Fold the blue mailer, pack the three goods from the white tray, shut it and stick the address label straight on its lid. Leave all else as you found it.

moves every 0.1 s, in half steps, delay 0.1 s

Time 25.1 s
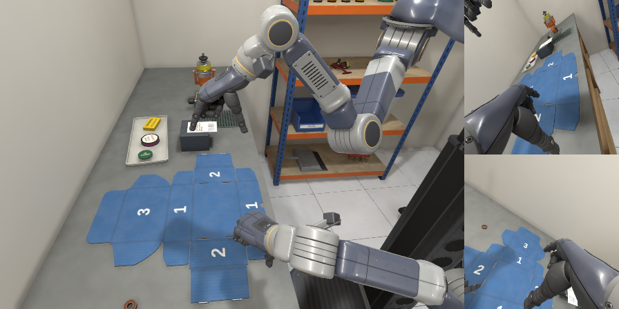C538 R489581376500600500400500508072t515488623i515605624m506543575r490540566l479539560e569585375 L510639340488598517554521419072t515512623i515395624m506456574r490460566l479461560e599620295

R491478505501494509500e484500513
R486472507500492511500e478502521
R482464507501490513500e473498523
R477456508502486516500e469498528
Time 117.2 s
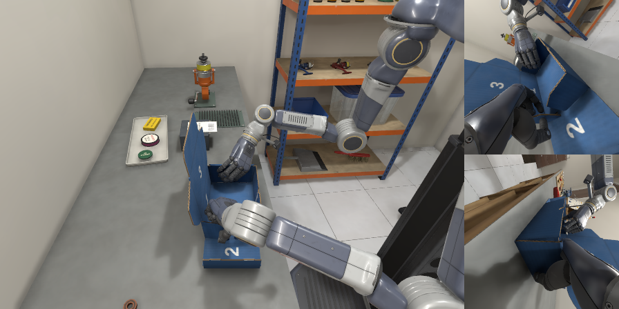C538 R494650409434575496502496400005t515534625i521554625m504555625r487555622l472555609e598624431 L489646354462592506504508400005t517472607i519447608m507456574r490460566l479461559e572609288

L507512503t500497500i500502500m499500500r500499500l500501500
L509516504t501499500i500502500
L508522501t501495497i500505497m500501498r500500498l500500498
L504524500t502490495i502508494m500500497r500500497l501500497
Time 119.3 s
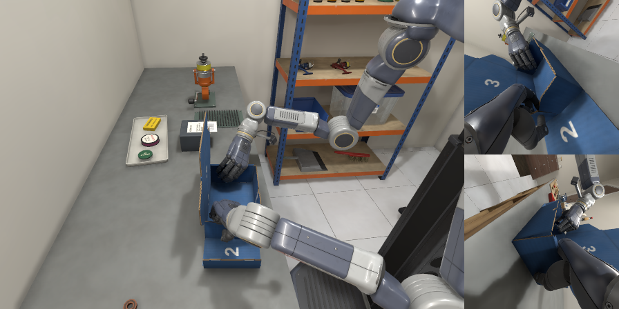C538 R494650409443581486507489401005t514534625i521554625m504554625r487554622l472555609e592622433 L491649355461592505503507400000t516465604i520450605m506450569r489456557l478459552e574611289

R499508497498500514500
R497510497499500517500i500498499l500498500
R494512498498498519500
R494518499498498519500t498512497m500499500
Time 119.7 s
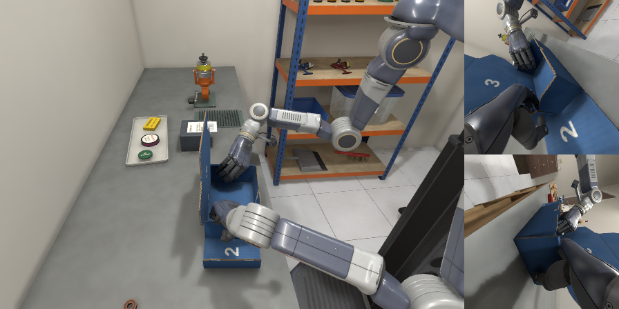C538 R494649408435575485509488401006t518533625i521554625m504554625r487554622l473555610e594623432 L491649355461592505503507400000t516465604i520450605m506450569r489456557l478459552e574611289

R494524499499498517500l500497499
R494528499499498517500t497513496m500498499
R494532499499498517500
hold
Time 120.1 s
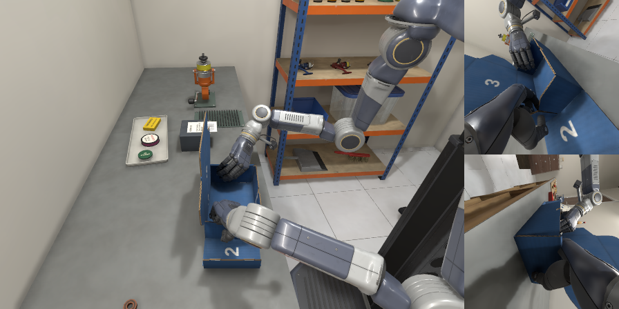C538 R493649408430570486509489401006t520533625i521554624m504554625r487554622l473555610e596623432 L491649355461592505503507400000t516465605i520450605m506450569r489456557l478459552e574611289

hold
hold
L496504500500500500500
hold
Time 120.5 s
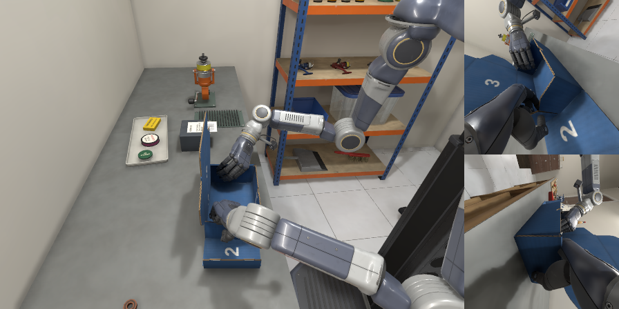C538 R493649408430570486508489401006t520533625i521554624m504554625r487554622l473555610e596623432 L491649355461592505503506400000t516465605i520450606m506450569r489456557l478459552e574611289

hold
hold
L497502503500500500500
hold
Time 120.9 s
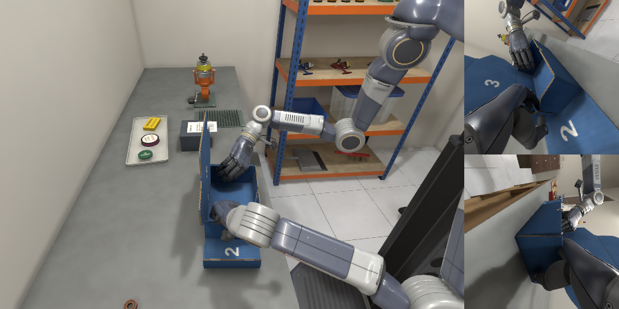C538 R493649408430570487508489401006t519533625i521554624m504554625r487554622l473555610e597623432 L491649355461592504503506400000t516464605i520450606m506450570r489457557l478459552e574611289

hold
hold
hold
R499530497502498510500t497518494i500495498m500497498r501498499 Lt501496498i500504498m500501499r500500499
R502530496506502507500t498524491i499492497m500495498r501497499 Lt500500499i500501500m500500499r500500499
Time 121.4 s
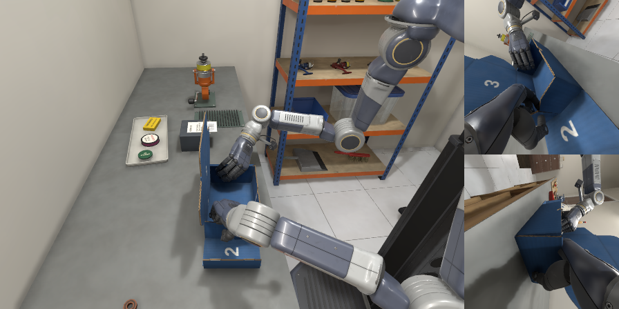C538 R492649408430571487508490401005t519533625i521554624m504554625r487554622l473555610e597623432 L491649355461592504503506400000t516464605i520450606m506450570r489457557l478459552e574611289

R504528495506504507500t499524491 Lt500502500i500499500m500500499r500500501
R504528495507506503500 Lt500503501i500497500m500501500r500500501
R505526493508508501500 L498502499t500504502i500495500m500500501
R507524494508508501500 Lt500508501i499488501m500502502r500501501l500500502
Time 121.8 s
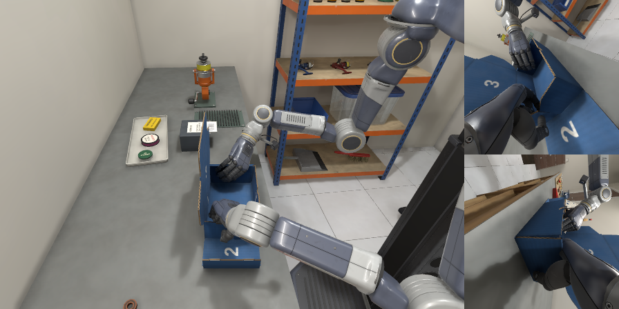C538 R493650409431573494504495400004t517535625i520554625m504554625r488554622l472555610e597624431 L491649355461592504503506400003t516467606i520448606m506450569r490457557l478459552e574611289

R507522494508508497500 Lt500515501i498483501m500503502r500502503l500501504
R509520495509508495500 L502496501501500498500t499510499i497482501m500505503r500503507l500501503
R509520495 L508472497503500497500t500506500r500502507l501502503
R509518495501502498500 L515444491503500497500m500502502r500500506l501501503
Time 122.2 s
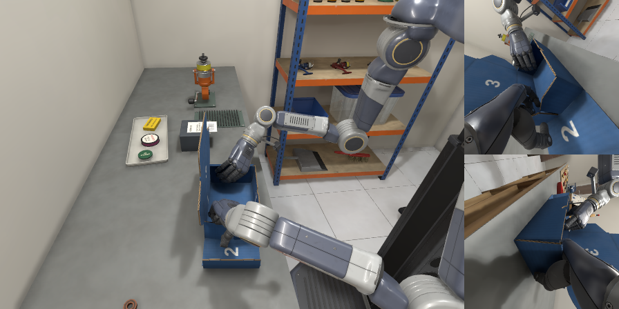C538 R493650408433574502498502400004t515535624i520554625m504554625r488554622l471554609e599624430 L491648355462592505503506400023t515480606i517429607m506455573r490459562l478460555e574611289

L520432474502500496500m500501501r500500503l501501503
L521436455501502494500
L521464431499502491500l500500502
L522492412498504488500e523488466
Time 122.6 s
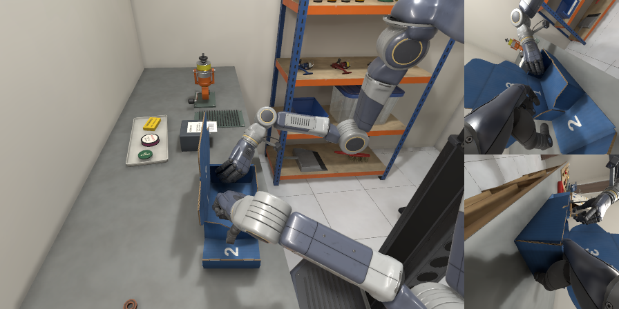C538 R493650408432573503498502400004t515535624i520554625m504554625r488554622l471554609e600624430 L495634347465593506502508400025t516481606i516426607m506456574r490460566l479462559e575609284

Rt505523491i500491496 L524502404501504487500e525488467
L522504407501504487500e523488473
L515504445499502491500
hold
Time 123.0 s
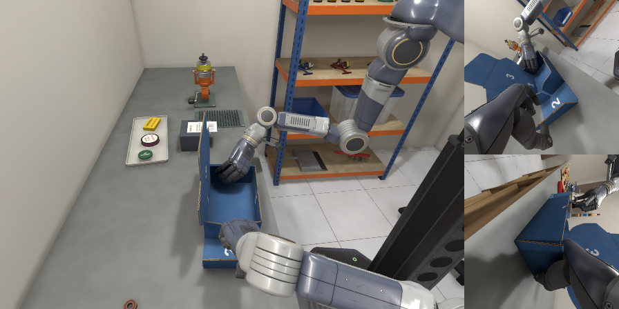C538 R493650408432573503497502400004t515535624i520554624m504554625r488554622l471554609e600624430 L500634327473596508501508400025t516481607i516426607m506456574r490460566l478461560e581606278

L502500501
hold
L501502503t501496500i501504500
L499514506t501495500i501505500
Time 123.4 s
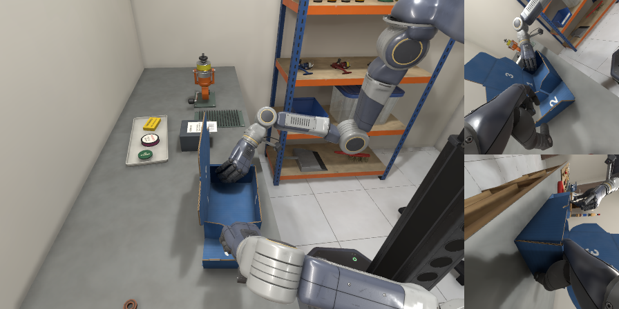C538 R493650408432573503498502400004t515535624i520554624m504554625r488554622l471554609e600624430 L501635326474596507501507400025t516481607i516426607m506456574r490460566l478461560e581606277

L501526509498500499500
Rt506524491 L500532511496500500500i500505500
L500532511t500498500i500505500
L502532512497500501500t500498500i500505500
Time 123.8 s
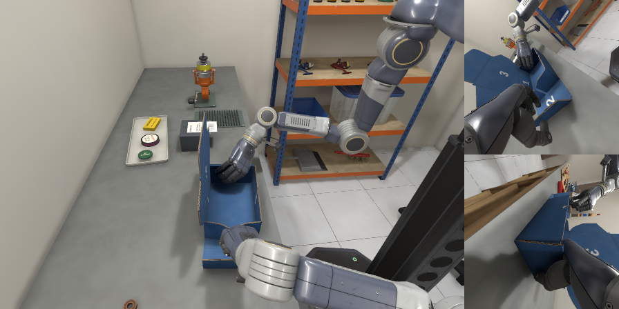C538 R493650408432573503497502400004t515535624i520554624m504554625r488554622l471554609e600624430 L500640328474596505501506400017t517476607i517432607m506456574r490460566l478461560e582607279

L500530511497498501500t501497500i501505500
L501518507t501496500i501505500
Lt500496500i500505500
Lt500496500i500505500
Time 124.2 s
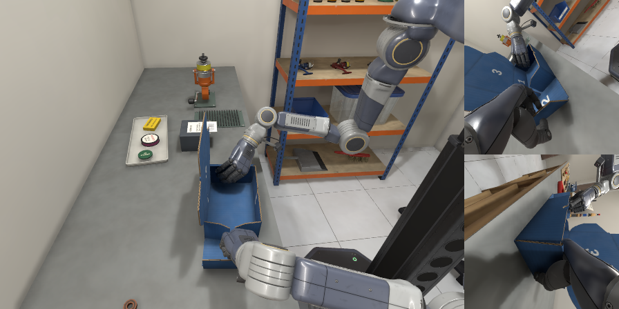C538 R493650408432573503498502400004t515535624i520554624m504554625r488554622l471554609e600624430 L501645330474596504501504400010t518472607i518438608m506456574r490460566l478461560e583609281

Lt500497500i500505500
Lt500497500i501505500
Lt500496500i501505500
Rt507524491i500492497 Lt500496500i501505500
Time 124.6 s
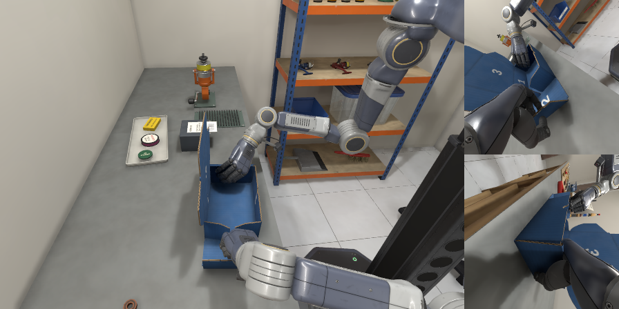C538 R493650408432573503497502400004t515535624i520554624m504554625r488554622l471554609e600624430 L501645330474596504501505400003t517468607i519444608m506456574r490460566l478461560e583609281

L501498503498500499500t500496500i500504500
L500488511496500500500t500496500
L500476520494498499500t500501499i500501499
L501468529489496500500t500497497i501505497m500500499r500500498l501499499
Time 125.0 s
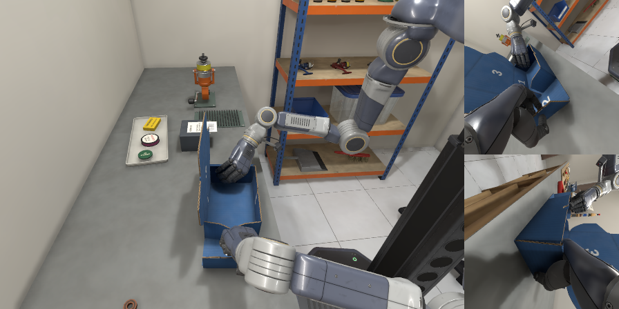C538 R493650408432573503498502400004t516535624i520554624m504554625r488554622l471553609e600624430 L500644331474597502502502400000t517464607i519448609m506456574r490460566l478461560e582609281

L501468538487496499500t501491494i502509494m500500497r500500497l501499497e471484492
L502470542487498499500t501487493i502510493r500500497e466482494
L503474545487498501500t502487493m500500497r500500497l501500497e462484501
L502478551487496501500i502507495m500500497r500500497e459484509
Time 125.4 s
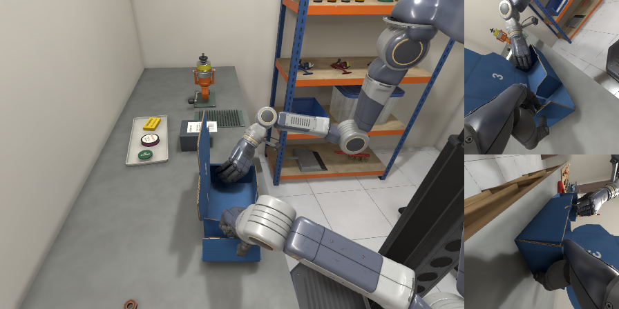C538 R493650408432573503497502400004t516535625i520554624m504554625r488554622l472553609e600624430 L500637338474596492504492400000t517466608i520452606m506455572r490460563l479460557e576606279

L502482555487496499500t502486491m500500497r500500497l500500498e457484514
L501490553489496500500m500500497r500500497l500500498e458486517
R506518496 L501496548491496501500i502510493m500500497l500499498
Rt508524491 L500498530496498500500t503487492m500500497r500499497l500499498
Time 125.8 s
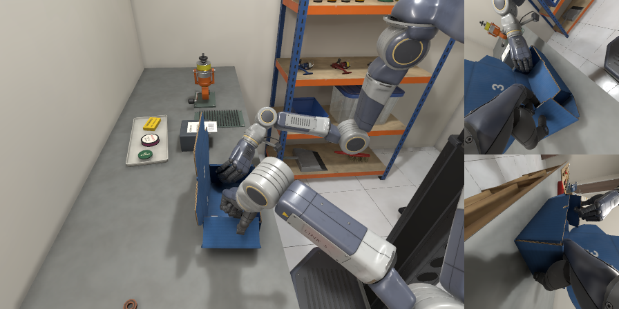C538 R493650408432573503497502400004t516535625i520554624m504554625r488554622l472553609e600624430 L501634348475595481507482402000t516466607i519449608m506455568r490460560l479460554e566602282

hold
Li502512491m500500497r500499498l500499498
hold
Lt503491495i502509493r500499499
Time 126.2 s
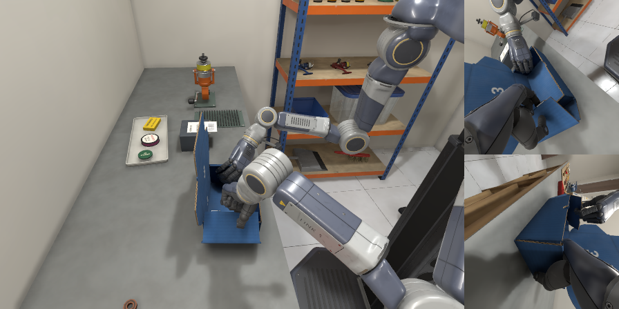C538 R493650408432573503497502400004t516535625i520554624m504554625r488554622l472553609e600624430 L501633351475595479507480402000t516466606i520448609m506454565r490459557l478459552e563601283

L501502494504500500500t501497499i500504498m500500501r500500501l500500501
L499504487506502501500t500501500i501500500m500500502l500501501
L499504482508502501500t500502500i500498500
L500500480511502500500t500504501i500497500
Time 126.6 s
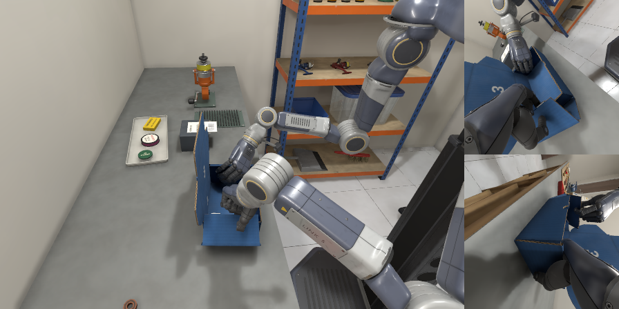C538 R493650408432573503497502400004t516535625i520554624m504554625r488554622l472553609e600624430 L501634349474595482506483402001t516467607i519447609m506455565r490459558l478459552e565602283

L500482478520504500500t500505501i500496500
L499466476530508500500t500511499i499485499m500501503r500500502l501501503
L499466476534510502500t499515499i498481499m500502506r500500504l501501504
L498474475534512502500t499509499m500501506r500501503l500501503
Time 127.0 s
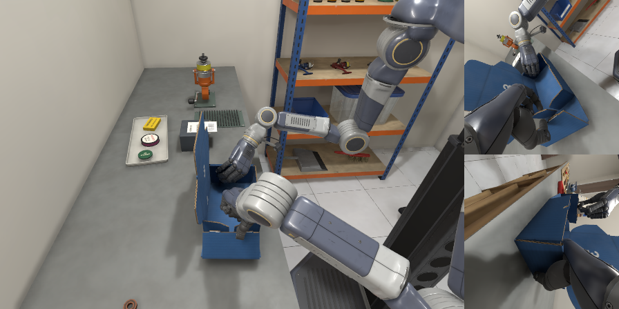C538 R493650408432573503498502400004t516535625i520554624m504554625r488554622l472553609e600624430 L501629345474596501502501400015t516476607i519436608m506455568r490459559l478460554e571604280

L497482477534512502500t500503500m500501505r500500502l500500502
L496488479534512502500t501498500i499498500r500500502l500500502
Rt509524491 L496492479534512502500r500500502
L494494478536512502500r500500502l501500502
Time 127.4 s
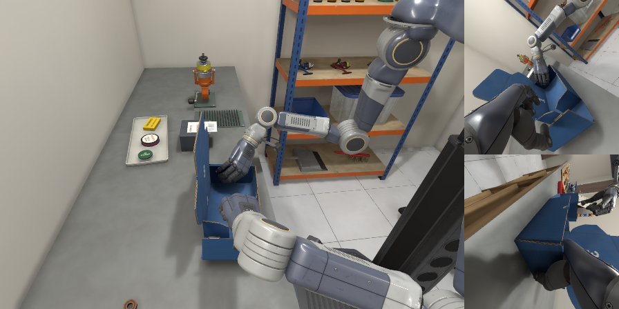C538 R493650408432573503497502400004t516535625i520554624m504554625r488554622l472553609e600624430 L500625340474592528493527404025t516481607i517426608m506457574r490459563l478461557e577607281

L495496481536512502500r500500502
L494496482532512503500r500500502
L498498490519508502500l500500501
hold
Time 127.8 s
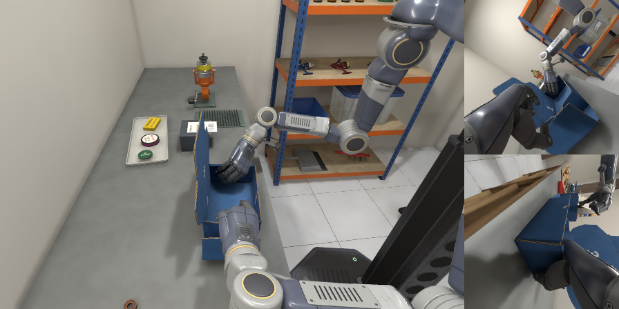C538 R493650408432573503497502400004t516535625i520554624m504554625r488554622l472553609e600624430 L499624337475581553484550415024t516480607i516426608m506457574r490459565l479461559e577609283

hold
hold
hold
L500500500t501501501i500499502m500500501
Lt501505508i500493510m500499512r499500503l500501501
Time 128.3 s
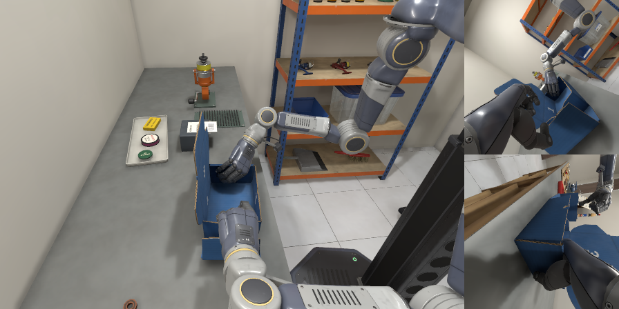C538 R493650408432573503498502400004t516535625i520554624m504554625r488554622l472553609e600624430 L499624337476581554483551416024t516480607i516425608m506457574r490459566l479461559e577609283

Lt503515515i501481516m499489532r499500525l502503513
Lt499525515i502476513m498461546r497474551l499491538
Lt499525508i504482506m498441536r495441549l494460546
Lt498516501i502493500m499450516r499442527l491435526
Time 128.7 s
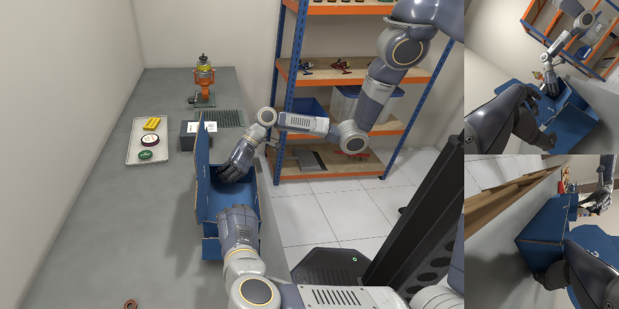C538 R493650408432573503498502400004t516535625i520554624m504554625r488554622l472553609e600624430 L499624337476581554483551416070t517501624i518401625m505433618r488448609l479459589e577609283

Lt498506499i503496499m500475502r500461504l494448503
Lt499502499m500492499r501484498l499473493
Ll500491496
L500518504502502501500e500500500
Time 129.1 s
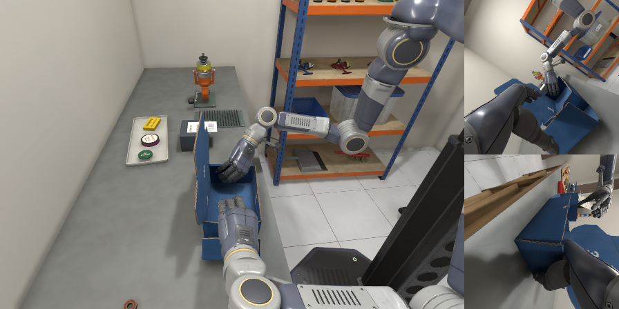C538 R493650408432573503498502400004t516535625i520554624m504554625r488554622l472553609e600624430 L499624337476581554483551416096t515512623i521395625m504395625r487395622l472398603e577609283

L496548509507504505500m500499500e499506508
L493568510512506507500e497510518
L495572511513506505500
L496560514511504505500
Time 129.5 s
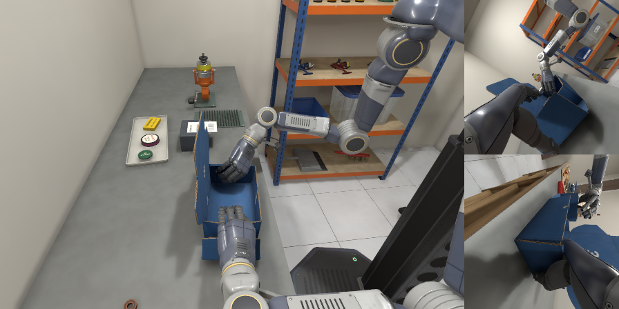C538 R493650408432573503498502400004t516535625i520554624m504554625r488554622l472553609e600624430 L498635338475576560479556420096t515512623i521395624m504394625r487394622l472397603e576610285

L497542516510502502500
L497522518509502499500
L496502524506502501500
Rt510525490r500498499l501498499 L498480525506502501500
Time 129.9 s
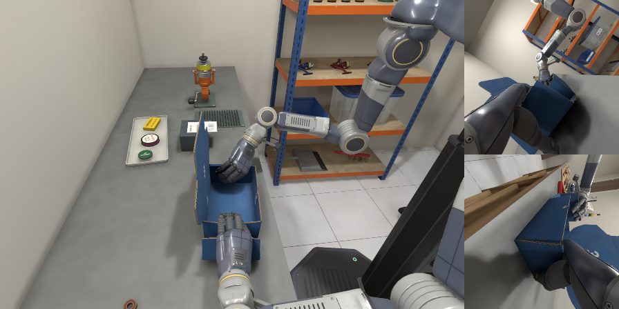C538 R493650408432573503498502400004t516535625i520554624m504554625r488554622l472553609e600624430 L497642342476571566476562425096t515512623i521395624m504394625r487394622l472397603e574611289

L501466522506502501500
L501462522504502500500
L502464527504502500500
Rl500499500 L502468531504502500500e496498498
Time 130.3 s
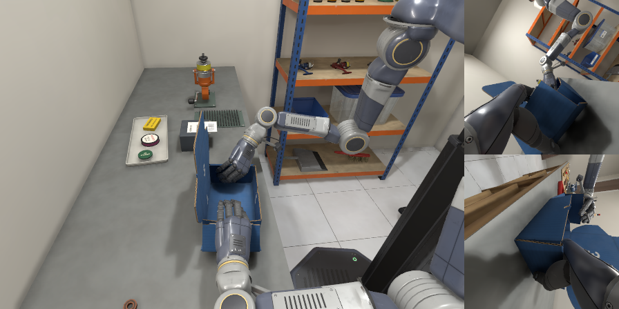C538 R493650408432573503498502400004t517535625i520554624m504554625r487554622l473552609e600624430 L496635348477568569475564428096t515514622i521395624m504394625r487394622l472397603e573611290

L501472533504502500500t499498501
L501476533504502500500
L501482538504502500500t500496501
L502490536504502500500
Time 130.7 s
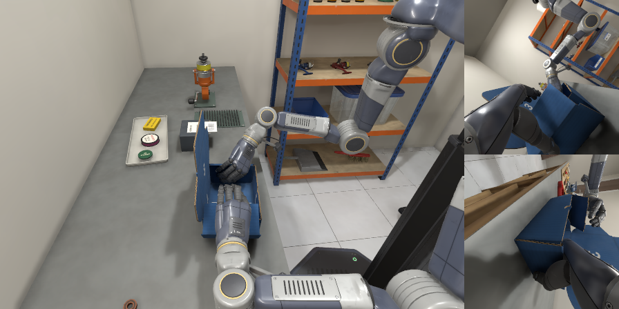C538 R493650408432573503498502400004t517535625i520554624m504554625r487554622l473552609e600624430 L497629355478566571474567430096t515515622i521395624m504394625r487394622l472397603e573611291

L502496531506502501500t500495501
L502502525
L502506516
L502506510
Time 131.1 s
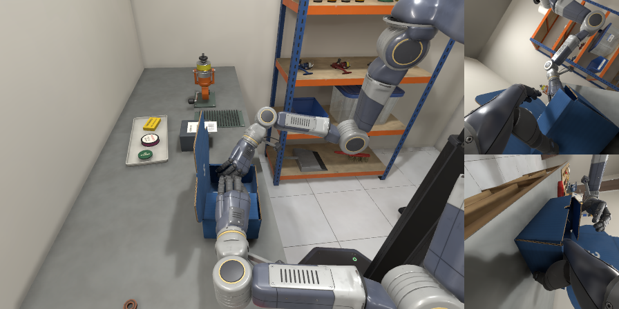C538 R493650408432573503498502400004t517535625i520554624m504554625r487554622l473552609e600624430 L497629361478564574473569432096t514512623i521395624m504394625r487394622l472397603e572612293

Lt501497501
Lt501496501
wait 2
Lt502496501
Lt503495502i500497499m500508501r500506501l499506503
Li501508503r499508502l498507504
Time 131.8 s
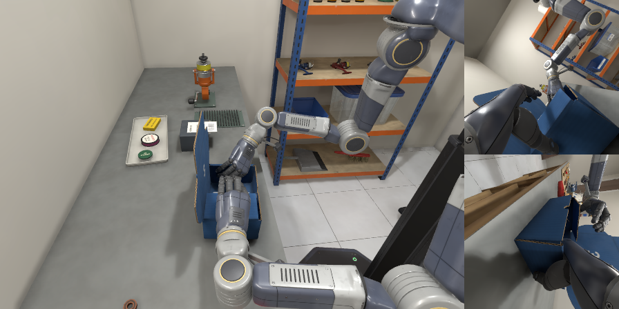C538 R493650408432573503498502400004t517535625i520554624m504554625r487554622l473552609e600624430 L497629361478564573474568432096t514511623i521395624m504394625r487394622l472397603e572612293

Li502508503m499509501r496509502l498507504
Lt503491502i503509503m498509501r497509501l498507503
Li502509502m499508500r497509501l498508503
Lt503491502i501509502m500508500r499509501l499508503
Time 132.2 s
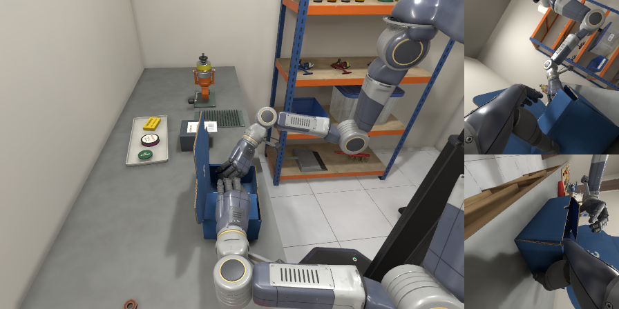C538 R493650408432573503498502400004t517535625i520554624m504554625r487554622l473552609e600624430 L497629361478564573474568432093t515512623i524402627m503405627r484404624l469407608e572612293

Li500509501m500507500r500508500l499508502
Li499509501m500506500r501508500l499508502
Li499509501m500506501r501508500l499508502
Li499509500m500506500r501508499l500508501
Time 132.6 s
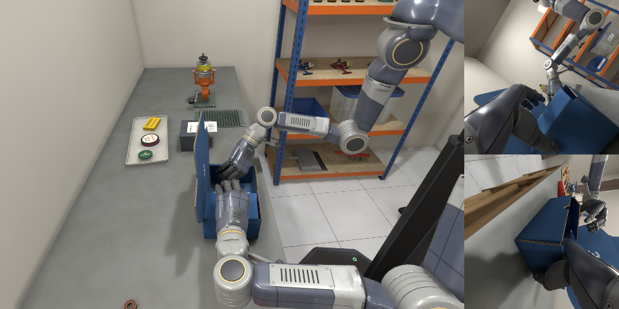C538 R493650408432573503498502400004t517535625i520554624m504554625r487554622l473552609e600624430 L497629361478565573474568432081t515510623i524414629m503414627r483416624l468419612e572612293

Li499509500m500506500r501508499l500508501
Rt508525490r500499500 Li499509500m500506500r501508499l500507501
Li499508499m500506500r501508499l500505500
L503504508498500499500i499509499m500506500r501508499l500502500
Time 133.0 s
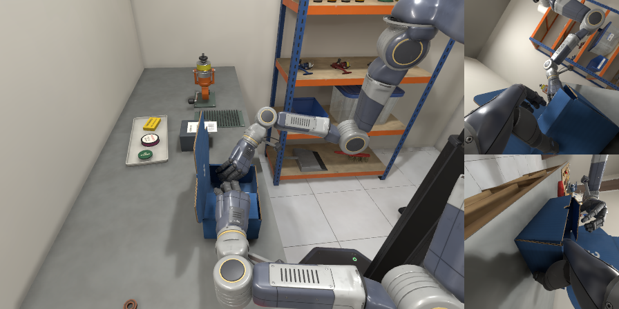C538 R493650408432573503498502400004t517535625i520554624m504554625r487554622l473552609e600624430 L497629361478565573474568432072t515510623i523426629m503422627r485426623l467429613e572612293

L503508514491496501500i499508499m501506500r501507499l500501500
L502512516485494500500i499508498m501506499r501507499l501502500
L501514518483494499500i500508498m501506499r501507498l501502500
L501516518482494501500i500508498m500506499r501506498
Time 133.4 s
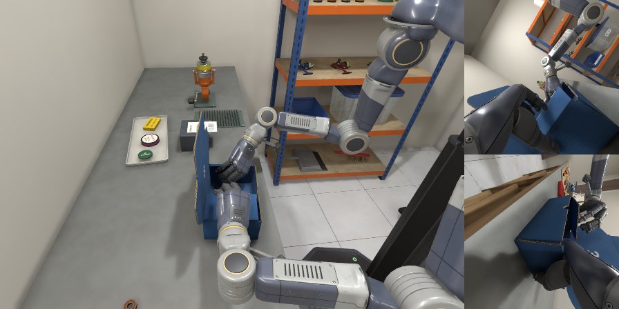C538 R493650408432573503497502400004t517535625i520554624m504554625r487554622l473553609e600624430 L497631362475570567476563426063t515511623i521437628m503430627r486436622l468432613e573613293

L503516519481494505500i500508498m500506499r501506499l500501500
L503518519480492507500i499508497m500506499r501505499e509500495
L502520516481492505500i499508497m500506499r501505499
L501522513482492506500i499507497m500506498r501506498
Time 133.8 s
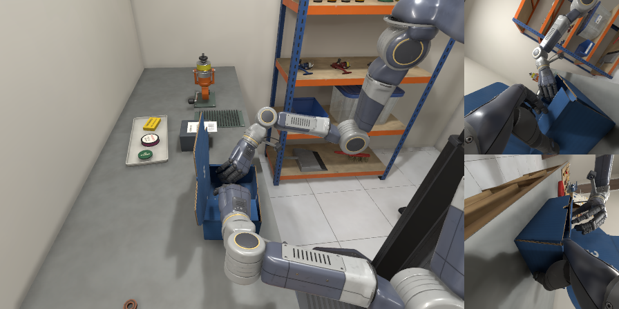C538 R493650408432573503497502400004t517535625i520554624m504554625r487554622l473553609e600624430 L496634363469579554479549416055t515512623i521447625m504438625r487444620l468434613e575613292

L502522512482492507500m500506498
Rr500497499 L501522509480492507500i500501499m501506498
L499522506480492507500i500498500m501505498
L498522504482492507500i500496501m500505499
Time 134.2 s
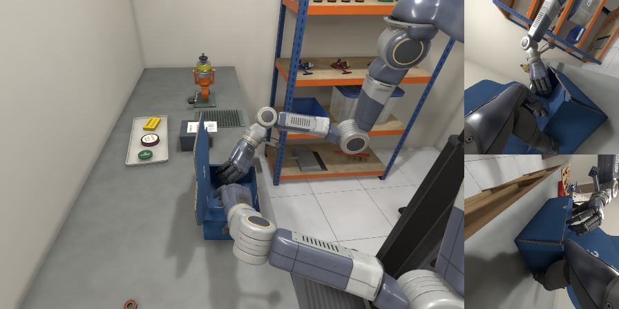C538 R493650408432573503497502400004t517535625i520554624m504554625r487554622l472553609e600624430 L496638364462584538482534408046t516510623i520453622m504445623r488449618l468434613e576613292

L498522499482490506500
L499520497482490506500
L497516497483490508500i500501500
L496514494483492508500t501496500i501503499
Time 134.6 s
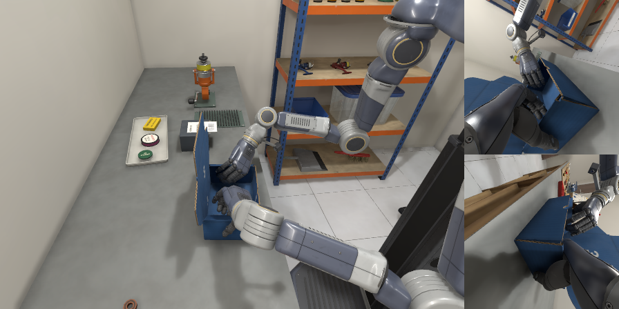C538 R493650408432573503498502400004t517535625i520554624m504554625r487554622l472553609e600624430 L495642364456587523488520403041t517505624i520449623m504450622r488449618l468434613e578614292

L498514490484492506500t501495501i501504499
L498514490486492507500t501495500i500504498
L498512488488492508500t501497500i499504498
L499512487488492508500e510504498
